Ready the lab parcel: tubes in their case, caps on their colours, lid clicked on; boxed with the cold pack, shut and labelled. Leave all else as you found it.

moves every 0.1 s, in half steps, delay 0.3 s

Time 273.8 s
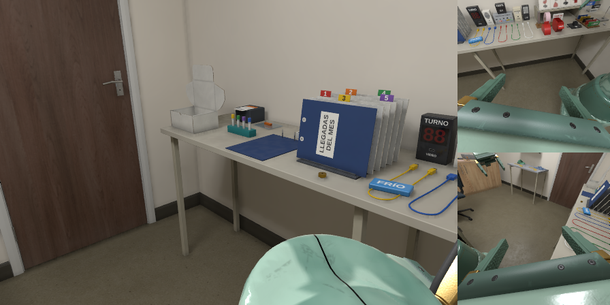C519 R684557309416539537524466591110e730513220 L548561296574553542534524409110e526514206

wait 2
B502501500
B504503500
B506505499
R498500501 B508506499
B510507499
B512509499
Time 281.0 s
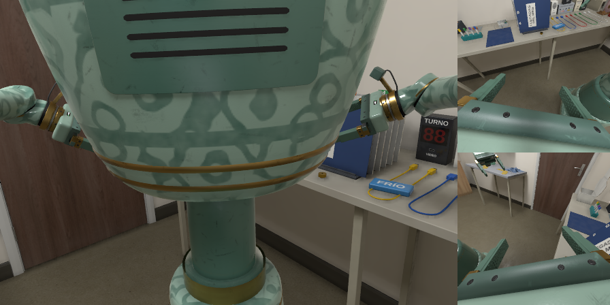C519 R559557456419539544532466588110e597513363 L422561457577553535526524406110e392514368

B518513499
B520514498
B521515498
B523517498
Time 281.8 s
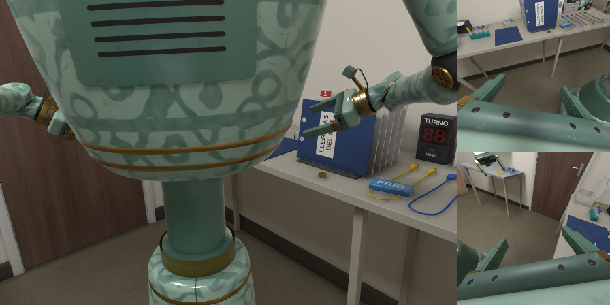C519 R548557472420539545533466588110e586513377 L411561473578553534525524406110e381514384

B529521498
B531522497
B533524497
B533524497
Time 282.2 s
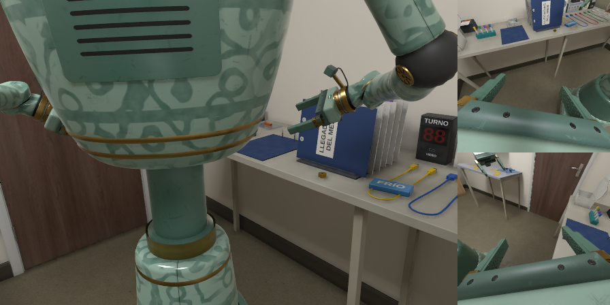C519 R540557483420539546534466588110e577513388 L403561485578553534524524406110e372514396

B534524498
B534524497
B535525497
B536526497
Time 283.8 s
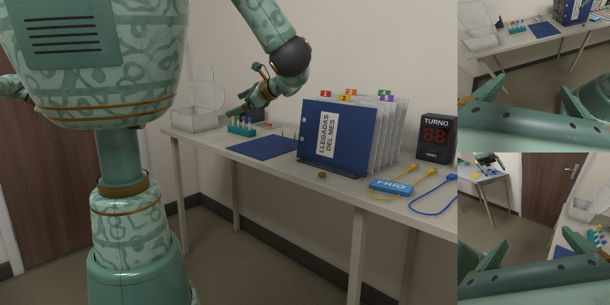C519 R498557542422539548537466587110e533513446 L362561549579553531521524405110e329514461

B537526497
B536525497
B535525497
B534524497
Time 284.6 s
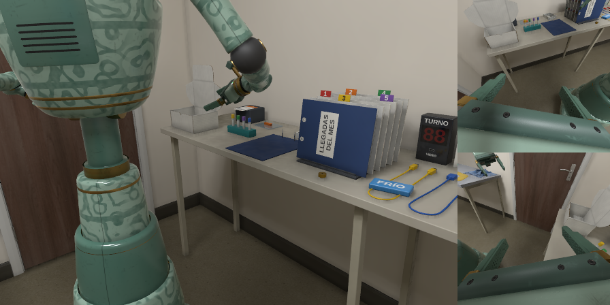C519 R479557573423539550538466586110e511513476 L342561582580553529519524405110e307514495

B529521498
B527520498
B526519498
B525518498
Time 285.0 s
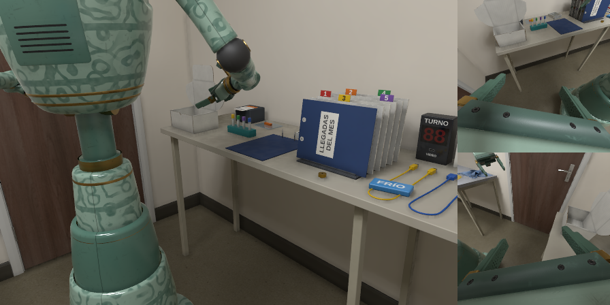C519 R470557586423539550539466586110e502513489 L334561596580553529519524405110e298514509

B524517498
B522515498
B521515498
B519514498
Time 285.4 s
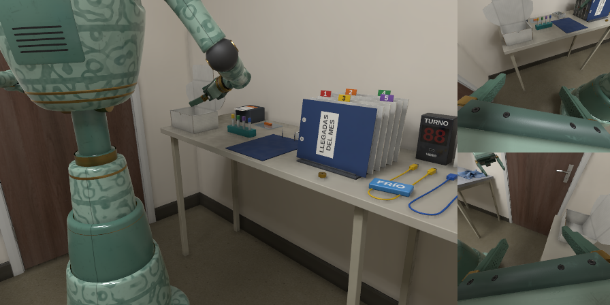C519 R463557597423539551539466586110e494513500 L327561608580553528518524405110e290514522

B517512499
B515511499
B514510499
B512508499
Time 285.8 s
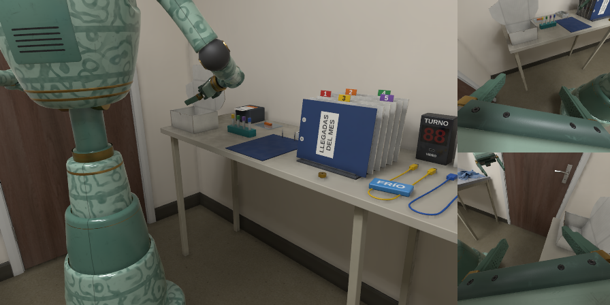C519 R458557605424539551540466585110e488513509 L322561618580553528517524404110e284514532

B510507499
B508506499
B506505499
B505503500
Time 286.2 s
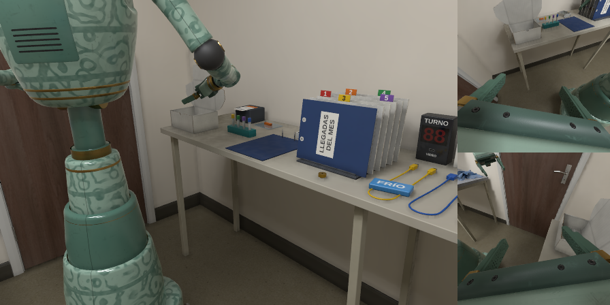C519 R454557611424539551540466585110e484513515 L318561624580553528517524404110e281514538

B503502500
hold
hold
hold
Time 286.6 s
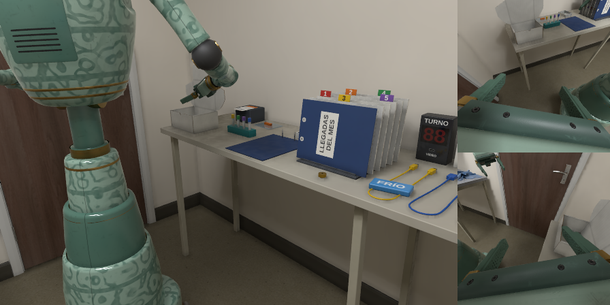C519 R453557614424539552540466585110e482513518 L317561626580553527517524404110e279514541

hold
R500496504
R500490513499504503500e512494505
R500480522498508505500e523486509
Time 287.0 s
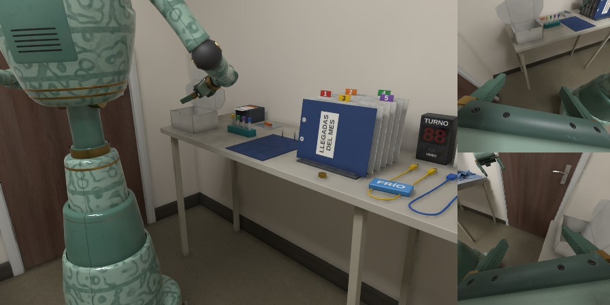C519 R453557613424539552540466585110e482513518 L317561626580553527517524404110e278514542

R501472529497510508500e532478513
R505466536495514512500e538470516
R509464538492518515500e546464519
R516466539486524516500e551456521
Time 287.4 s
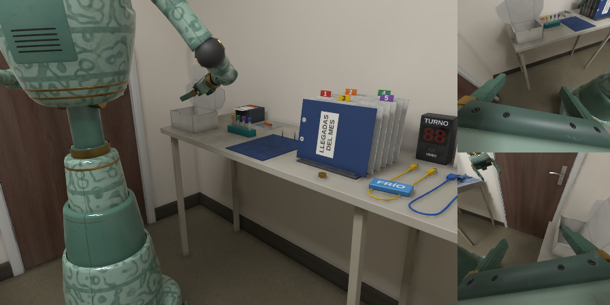C519 R453554617425538554544468584110e484511519 L317561626580553527517524404110e278514542

R527470538479530520500e556446521
R539478536474538520500e556438521
R557492527467544519500e554432517
R578506516463554519500e553422515
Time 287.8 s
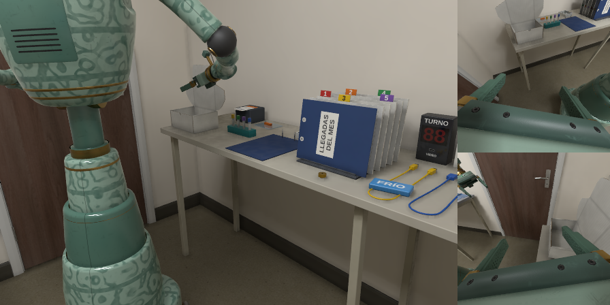C519 R454548624428534561557478579110e494504523 L317561626580553527517524404110e278514542

R600520502459560517500e551416512
R624530483456568511500e545414508
R645534463455574508500
R660534439456578503500
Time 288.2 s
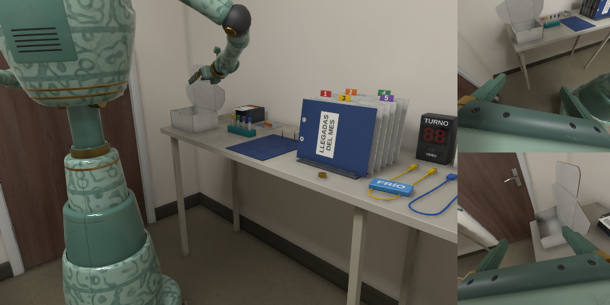C519 R468546630448543574584509554110e506489527 L317561626580553527517524404110e278514542

R666530420460578496500
R665520401464578492500
R655508390468572490500
R635498387473566487500
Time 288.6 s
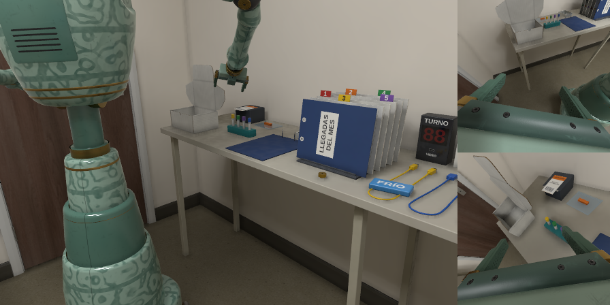C519 R500554621487566574597522498110e514470528 L317561626580553527517524404110e279514542

R611490397477554487500
R587488412483544489500
R559490435488532490500
R532492463493518495500e500486491
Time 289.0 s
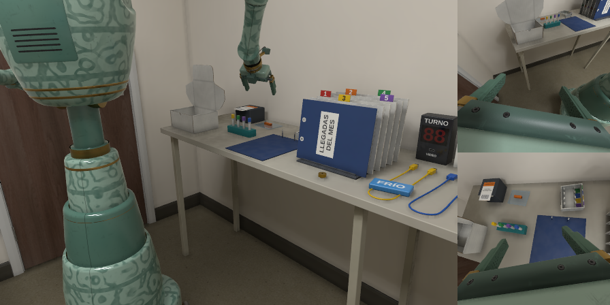C519 R531555598526580554584509446110e517454525 L317561626580553527517524404110e279514542

R510498486496506497500
R502498499
hold
hold
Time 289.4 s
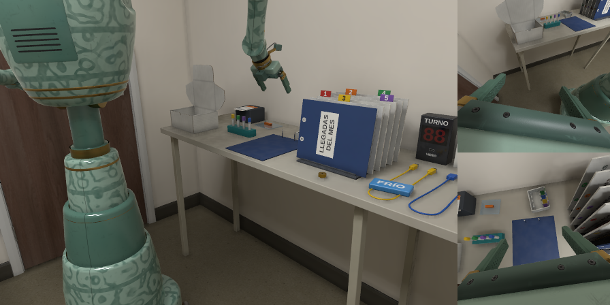C519 R543553587540582541572500430110e517447524 L317561626580553527517524404110e279514542

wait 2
B502499500
B506494500
B511487500
B516481500
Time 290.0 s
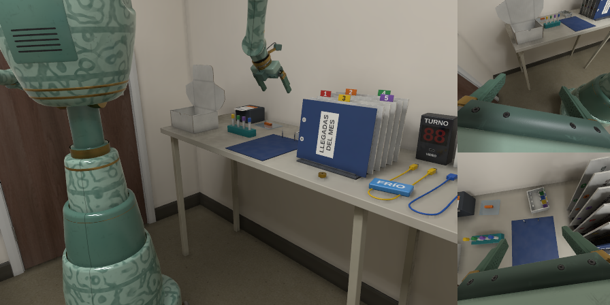C519 R543553587540582541572500430110e517448524 L317561626580553527517524404110e278514542

B522475500
B527470499
B530466499
B532464500
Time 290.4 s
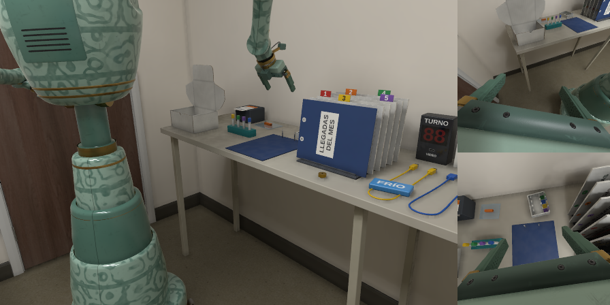C519 R549553592540582541572500430110e522448528 L323561631580553528517524404110e283514546

B533464500
B532464500
B530465499
B528468500
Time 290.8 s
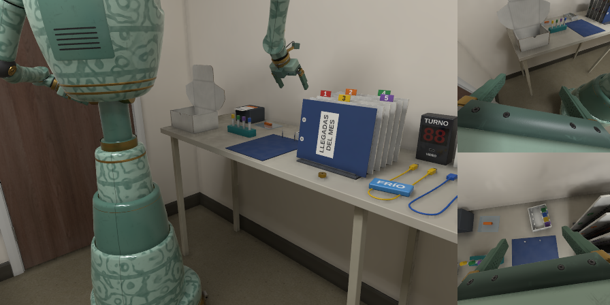C519 R565553604540582541572500430110e537448539 L339561644580553527517524404110e298514557

B525472500
B520478500
B515483499
B510489500
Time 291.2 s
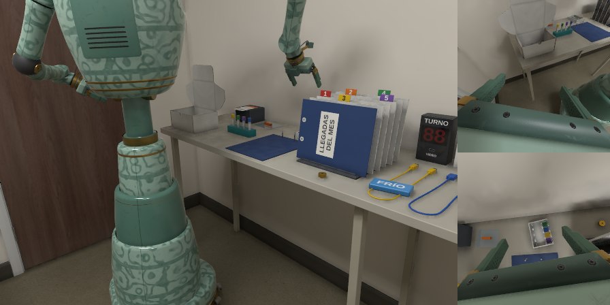C519 R578554614540582541572500430110e553448552 L353561655580553527517524404110e314514570

hold
hold
hold
hold
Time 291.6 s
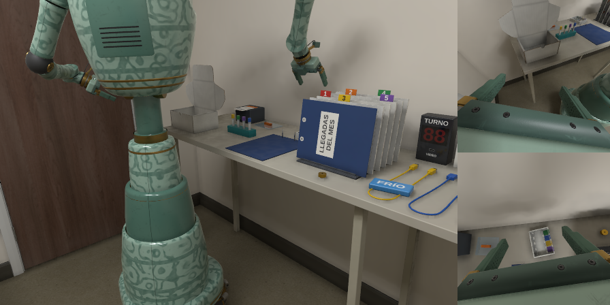C519 R587554621540582541572500430110e561448558 L361561661580553527517524404110e322514576

hold
hold
R500504500 L500504500
R499512498e501512502 L499514498e483502502
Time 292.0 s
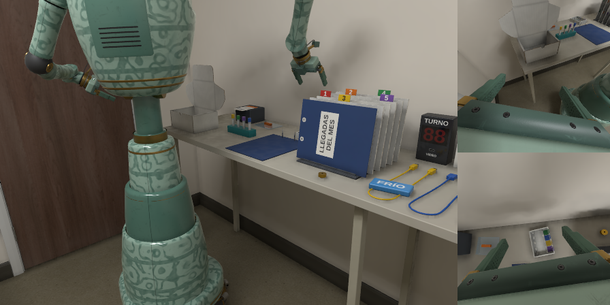C519 R586553621540582541572500430110e561448558 L361561661580553527517524404110e322514577

R499526498e499524503 L499526498e470510502
R498538501e500536504 L500538500e471522504
R499548503e500544504 L500548500e480528506
R501550502e500548504 L500550500e486530507
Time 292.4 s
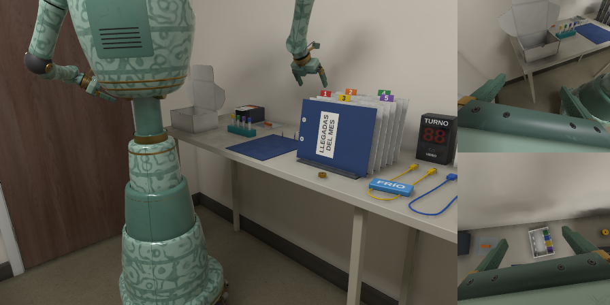C519 R587556621540582541572500430110e561449558 L361563661580553527517524404110e321514577

R500546500e500544504 L500546500e488532504
R499540498e500538504 L497540499e488532504
R499540498e500538504 L499540498e490532503
R500538500e500534504 L500538500e490532503
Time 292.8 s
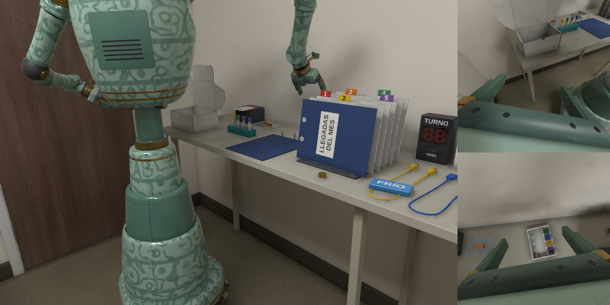C519 R587566621540582541572500430110e561458559 L361574661580553527517524404110e317520578

R500538500e501536506 L500538500e490534503
R500538500e501536506 L500538500e488534504
R500540500e501538506 L500542500e490534503
R500542500e501540506 L500544500e491534505
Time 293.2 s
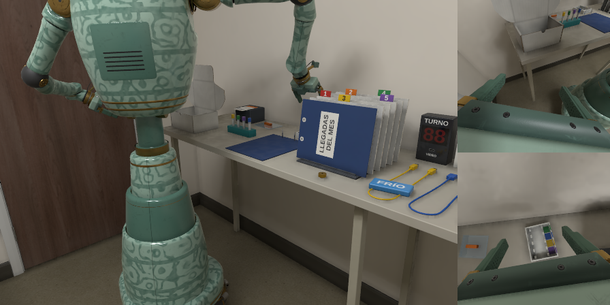C519 R587574621540582541572500430110e561466560 L361581661580553527517524404110e314527578

R500540500e501536506 L500540500e490532503
R500538500e500534509 L499538498e488532504
R500536500e500532509 L499536498e486530503
R500530500e500526509 L500530500e484528504
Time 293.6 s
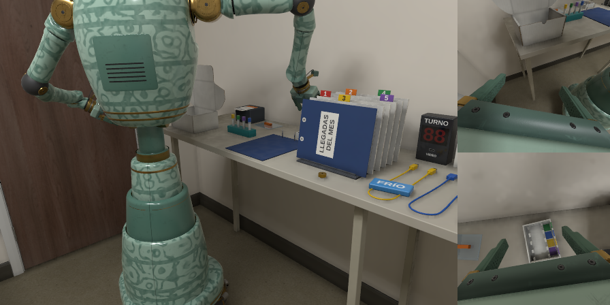C519 R586584621540582541571500430110e561475562 L361591661580553527517524404110e312534579

R500518500e499516507 L500518500e484518504
R500506500e500504504 Le488504504
hold
hold
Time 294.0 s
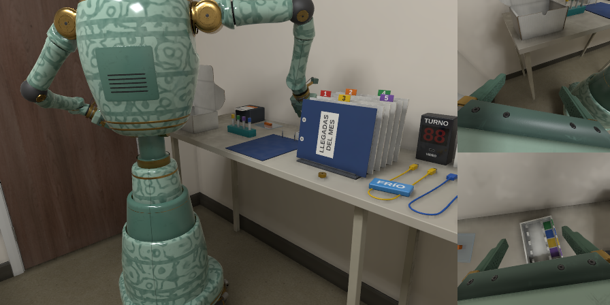C519 R586591621540582541571500430110e561481564 L361599661580553527517524404110e309541580

hold
hold
R500508500
R501520497
R503536494500498500500
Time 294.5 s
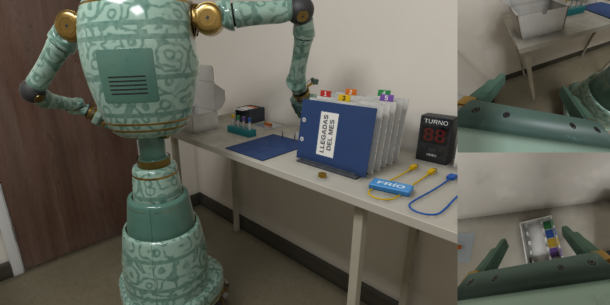C519 R587591621540582541571500430110e561482564 L361599661580553527517524404110e308541580

R507548492
R506554495
R504554495500498500500
R503546496
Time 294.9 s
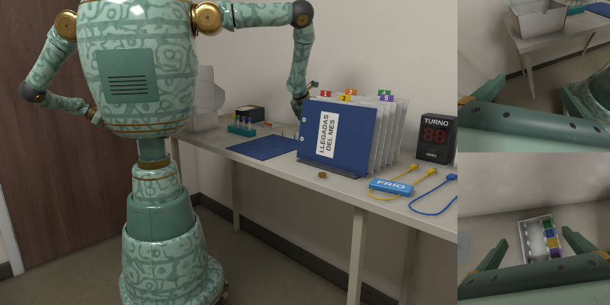C519 R587595620540582541572500430110e561486564 L361599661580553527517524404110e308541580

R501536497
R500522500
R500510500
hold
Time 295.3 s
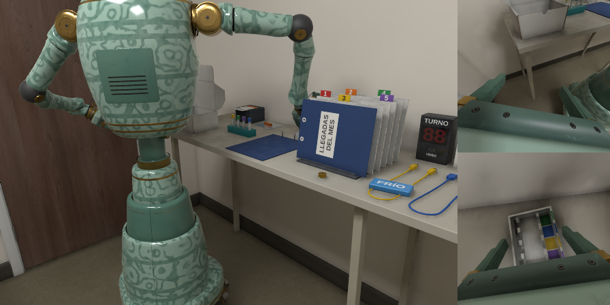C519 R588607619539582541573500431110e561497563 L361599661580553527517524404110e308541580

R500500500
R500500500500500500480
hold
hold
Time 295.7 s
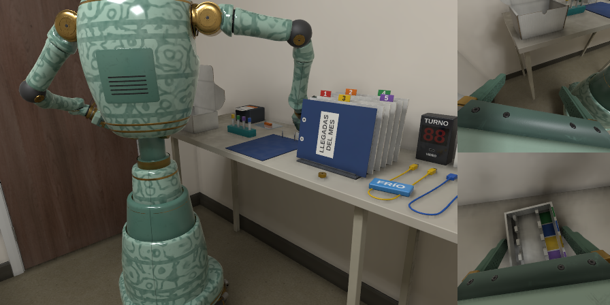C519 R588610620539582542573500431110e560500563 L361599661580553527517524404110e308541580

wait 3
R496494502
R494488505
R483480515500502500500
R472476528
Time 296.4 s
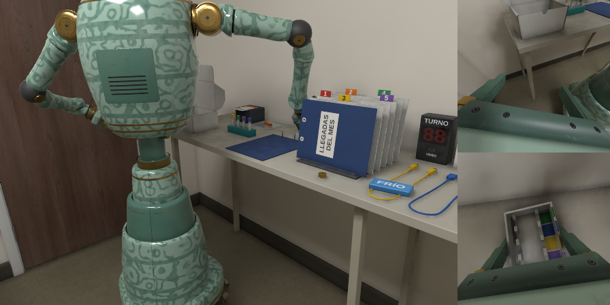C519 R588610620539582541573500431095e560500563 L361599661580553527517524404110e308541580

R460480544500504500500
R448486556500508500500
R441496560500508500500
R443504559501508502500
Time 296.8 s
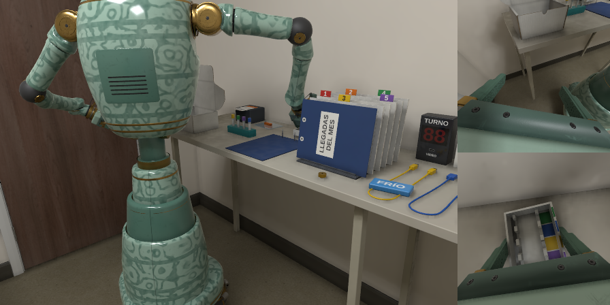C519 R585606623540582541572500431095e560498563 L361599661580553527517524404110e308541580

R453512552501506502500
R462516540
R475518526502502499500
R487518514
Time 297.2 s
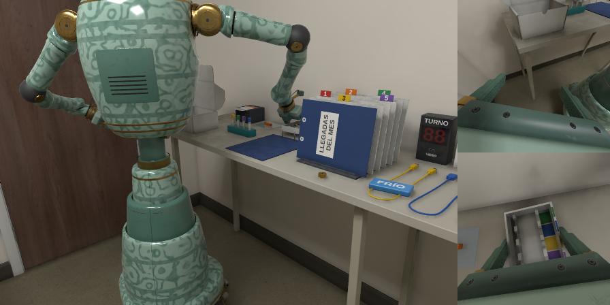C519 R573605635542582539568500427095e559506566 L361599661580553527517524404110e308541580

R494512505
R498506501500500500515
hold
hold
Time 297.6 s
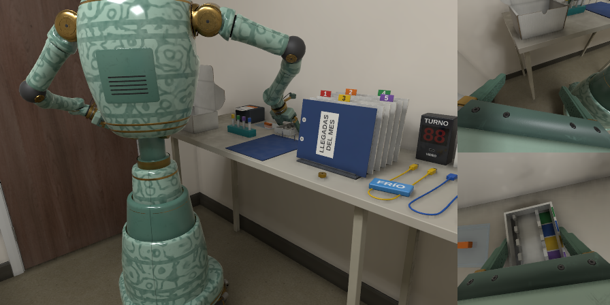C519 R567609642543582538566500425095e556514569 L361599661580553527517524404110e308541580

hold
hold
hold
hold
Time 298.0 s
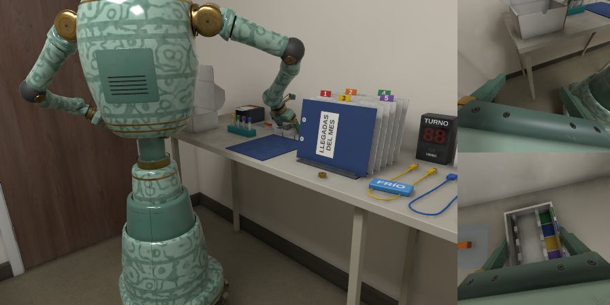C519 R567609642543582538566500425095e556515569 L361599661580553527517524404110e308541580

hold
R502492499 L502500499509506504484
R500480500 L505502497522516511468
R497464499 L508504494541530522500
R494450497502498499500 L510504493557542531484
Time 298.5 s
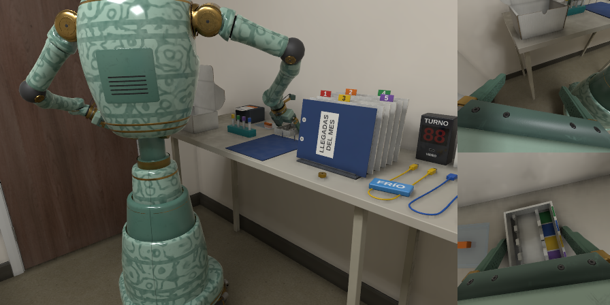C519 R567610642543582538566500425110e556515569 L361599661580553527516525404110e308541580

R482440491503494496500 L511504494570554538500
R465432484505490493500 L511506494580564542483
R440432480511486490500 L510504497584568544500
R416438476511484487460 L508502498585570546500
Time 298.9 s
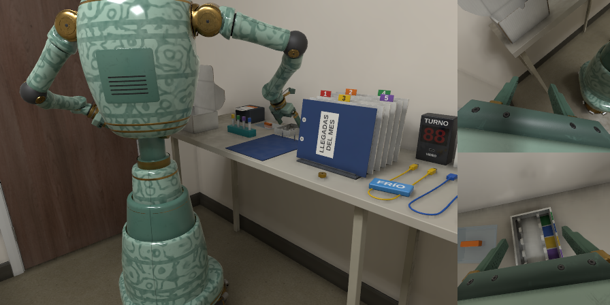C519 R566601642543581539567500426110e558509568 L363600660577558526486555418062e309542579

R396448478512486485460 L507498501584570549500
R386456480512488485460 L506496503584572549500
R383470482514494484461 L505494506580572549500
R381482483514500484500 L504492507578574550500e508508489
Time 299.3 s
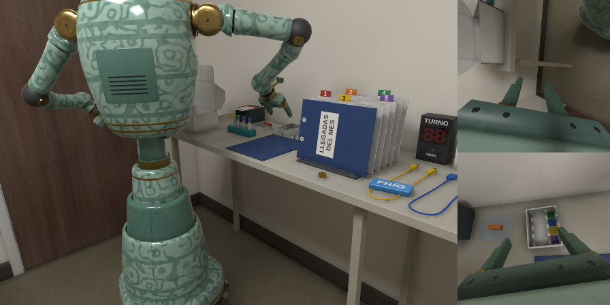C519 R552587637545575549574500433081e560499565 L364601659569567528435574482045e311545577

R389504481516508483500 L500488509576572551500
R398524477519514481500 L499484512577574552500
R418542473522518482500 L500480513576574555500
R445552472520520483500 L500480513573572557500
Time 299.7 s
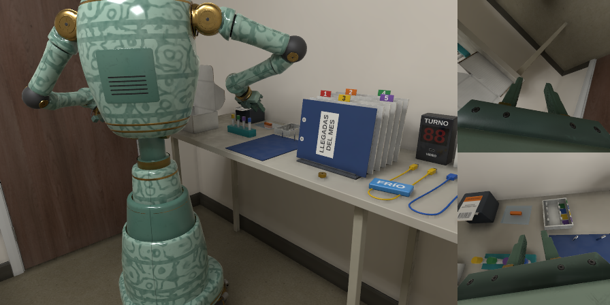C519 R528581633551564557576498435030e556513565 L365599661560572534426535557045e313546574

R470546477516514487500 L498476514572570560500
R486534482511508492500 L499472516571572562500
R495518491 L499468516567570564500e485486501
R498506496502502499500 L498464517566570567500e483484502
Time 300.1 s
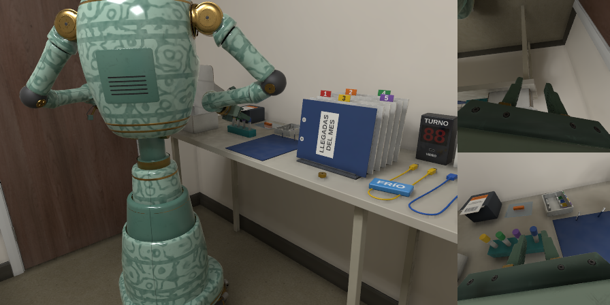C519 R513590628567548557566499425030e538541561 L365595664551574544468469589045e312545573

R500500500 L498462517564568570500
L496458518563564573500
L495454516561562574500
L497452515559560575500
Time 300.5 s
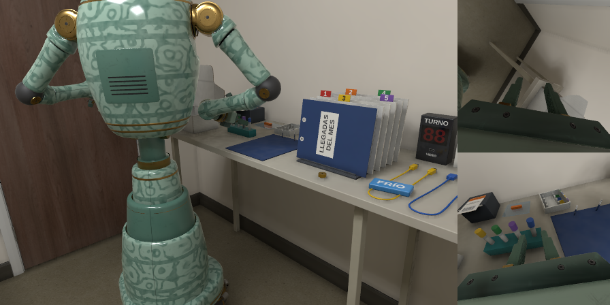C519 R512593626569544557564500423030e533546559 L365588668541571557537430561045e308542573

L496454513552552570500e481478507
L495458512543542561500e487482505
L497468506530530545500
R500500500 L498480505519518528500
